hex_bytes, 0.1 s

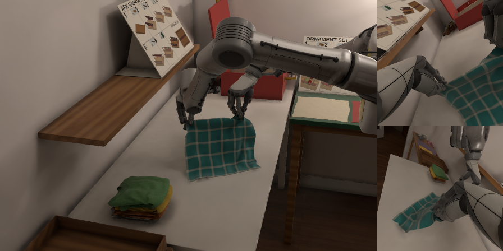R 169 692 1468, -6 100 -4, -82 -7 -57, 0, tips 18 45 134, 27 57 136, 4 52 135, -11 51 132. L -23 693 1426, -2 100 6, 26 7 -96, 0, tips 18 -45 135, 27 -54 136, 3 -51 134, -11 -50 131. Base. Camera 888, -2 45 89, 100 4 0

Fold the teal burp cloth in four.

8107DE78D800800800FFF80080080080080080080080080080080080084177F7A281A80887DFFF800800800800800800800800800800800800800800800
